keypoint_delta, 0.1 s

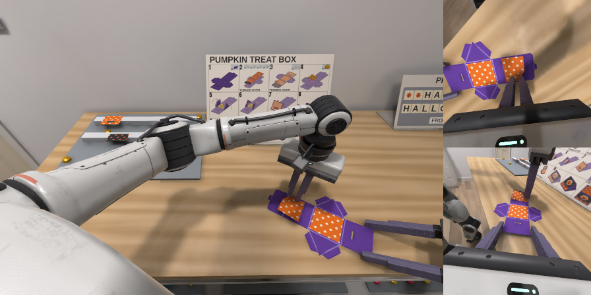R 345 481 201, -73 53 43, 51 0 86, 75. L 199 477 322, 0 100 0, -86 0 52, 11. Base. Head 31 43. Camera 499, 0 68 73, 100 0 0

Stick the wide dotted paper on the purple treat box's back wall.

R500500500503500504498499496 L507501488499499499499499499 B500500500 E500500
